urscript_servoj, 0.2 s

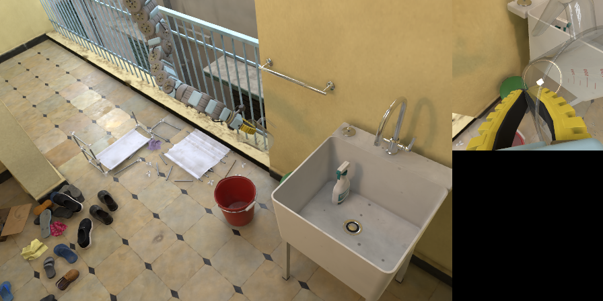R joints -26 6 28 15 87 -18 -67, 758 32 931, 56 49 -67, 77 -59 22, 1. Torso joints 410. Base. Camera 1703 -856 2145, -57 41 -71, 70 70 -15
servoj([-0.4477, 0.1008, 0.4827, 0.2667, 1.5099, -0.3166, -1.1733])
rq_move(252)
set_torso([0.410])
set_base([0.000, 0.000, 0.0000])

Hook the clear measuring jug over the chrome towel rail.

servoj([-0.4413, 0.1014, 0.4724, 0.2656, 1.4948, -0.3138, -1.1827])
rq_move(255)
set_torso([0.424])
set_base([0.000, 0.000, 0.0004])
